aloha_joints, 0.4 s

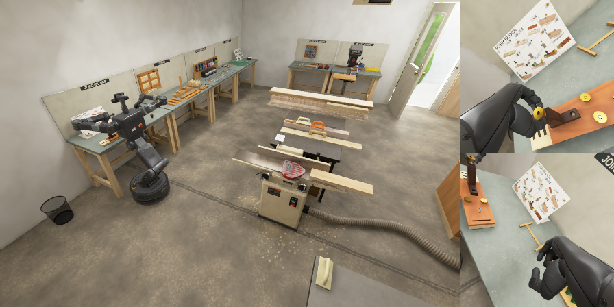R joints 70 105 -62 116 109 -59 -18, 340 -432 1066, 0 1 -100, 88 48 0, 6, tips 18 32 106, 18 62 108, 6 43 74, -10 40 66, -22 39 59. L joints 100 30 -94 132 59 -93 102, 370 54 1025, 0 0 -100, -100 0 0, 19, tips 16 -29 124, 24 -62 125, 7 -64 125, -10 -43 56, -22 -41 51. Torso joints 323. Base. Camera -1992 1375 2289, 37 -72 -59, -89 -45 -1
[1.740, 0.528, -1.647, 2.309, 1.033, -1.615, 1.783, 0.20, 0.016, -0.029, 0.124, 0.024, -0.062, 0.125, 0.007, -0.064, 0.125, -0.010, -0.043, 0.056, -0.022, -0.041, 0.051, 1.214, 1.827, -1.074, 2.030, 1.904, -1.024, -0.310, 0.06, 0.018, 0.032, 0.106, 0.018, 0.062, 0.108, 0.006, 0.043, 0.074, -0.010, 0.040, 0.066, -0.022, 0.039, 0.059, 0.323, 0.000, 0.000, 0.000]

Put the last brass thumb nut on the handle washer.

[1.739, 0.566, -1.654, 2.320, 1.016, -1.545, 1.689, 0.05, 0.016, -0.045, 0.120, 0.022, -0.054, 0.123, 0.006, -0.056, 0.122, -0.010, -0.043, 0.056, -0.021, -0.041, 0.051, 1.214, 1.827, -1.073, 2.032, 1.903, -1.024, -0.308, 0.06, 0.018, 0.031, 0.106, 0.018, 0.062, 0.108, 0.006, 0.043, 0.074, -0.010, 0.040, 0.066, -0.022, 0.039, 0.059, 0.323, 0.000, 0.000, 0.000]
